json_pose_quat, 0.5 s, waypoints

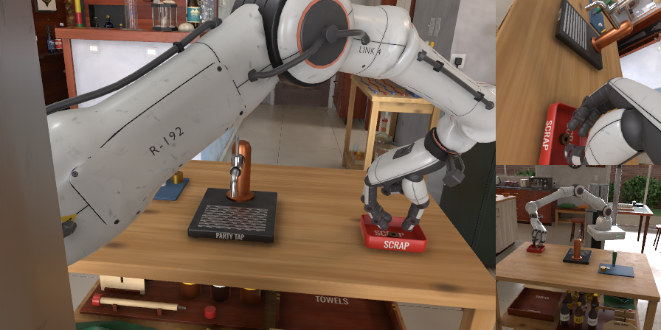R 370 -656 49, 14 -31 -94, 79 61 -8, 24, tips 21 44 176, 34 89 178, 9 89 178, -14 59 83, -31 58 75. Camera -264 -118 443, 89 -30 -34, -31 -95 3
{"arm": {"position": [0.370, -0.656, 0.049], "rotation": [0.133, 0.430, 0.886, -0.110], "gripper": 0.024, "thumb": [0.021, 0.044, 0.176], "index": [0.034, 0.089, 0.178], "middle": [0.009, 0.089, 0.178], "ring": [-0.014, 0.059, 0.083], "little": [-0.031, 0.058, 0.075]}}

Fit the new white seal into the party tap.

{"arm": {"position": [0.371, -0.655, 0.073], "rotation": [0.132, 0.429, 0.887, -0.109], "gripper": 0.025, "thumb": [0.021, 0.043, 0.176], "index": [0.034, 0.090, 0.178], "ring": [-0.014, 0.058, 0.091], "little": [-0.030, 0.056, 0.083]}}
